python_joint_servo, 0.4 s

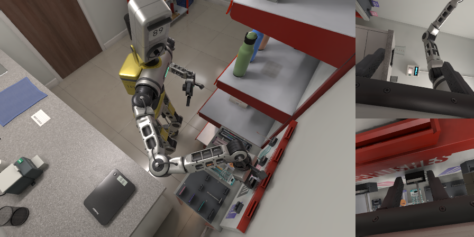R joints 76 60 -62 85 57 -82 -133, 582 -431 1073, 51 -23 -83, -43 -90 -1, 46. L joints -26 27 -16 130 -70 55 2, 224 11 989, 9 -99 12, -1 12 99, 110. Torso joints 448. Base. Camera 346 -629 1843, -15 49 -86, 97 22 -5
right.servo_j([1.334, 1.047, -1.082, 1.492, 0.997, -1.425, -2.329])
right.gripper.move(0.046)
left.servo_j([-0.449, 0.475, -0.286, 2.267, -1.214, 0.965, 0.042])
left.gripper.move(0.110)
torso.move(0.448)
base.move(0.000, 0.000, 0.000)

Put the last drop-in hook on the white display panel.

right.servo_j([1.329, 1.124, -1.060, 1.669, 1.023, -1.497, -2.246])
